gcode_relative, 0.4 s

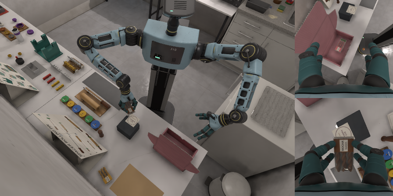R 393 -154 177, 25 23 -94, 66 -75 -1, 36, tips 19 -27 129, 19 26 130, -19 33 131, -19 -33 131. L 473 277 321, 6 -63 -77, -100 -1 -8, 112, tips 19 66 131, 19 -66 131, -19 -66 131, -19 66 131. Base. Camera 965 36 1253, -54 -7 -84, -24 97 7

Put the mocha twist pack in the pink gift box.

T1 G91 G1 X0.1 Y0.5 Z0.1 A0.0 B0.0 C0.0 S21.3
T2 G91 G1 X0.1 Y0.9 Z-0.2
M100 (base) 8.9 110.0 -5.0
